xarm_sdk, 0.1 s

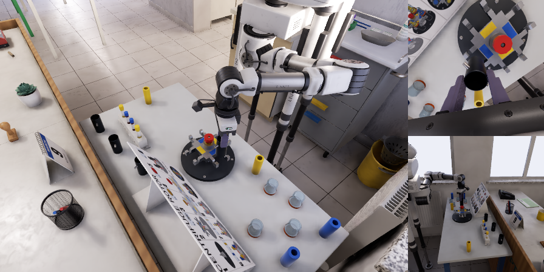R 594 130 183, 0 0 -100, -64 -77 0, 37. Base. Camera 1035 432 774, -51 -44 -74, -68 74 2
arm.set_servo_cartesian([594.5, 129.8, 183.4, 179.9, 0.0, -40.1])
arm.set_gripper_position(284)
base.move(0.0, 0.0, 0.0)

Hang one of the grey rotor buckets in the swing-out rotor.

arm.set_servo_cartesian([594.7, 130.2, 178.8, 179.9, 0.0, -40.1])
arm.set_gripper_position(2)
base.move(-0.1, 0.2, 0.0)
